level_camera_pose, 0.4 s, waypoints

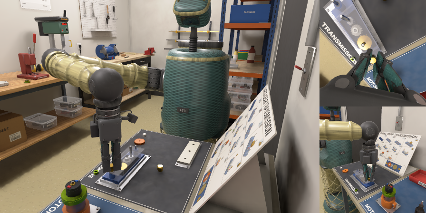R -137 359 544, -1 100 -1, 32 0 -95, 15. Camera 429, 0 32 95, 100 -1 0
R466590386499600499532500405015

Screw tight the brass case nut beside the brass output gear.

R466590386500600499450499413008
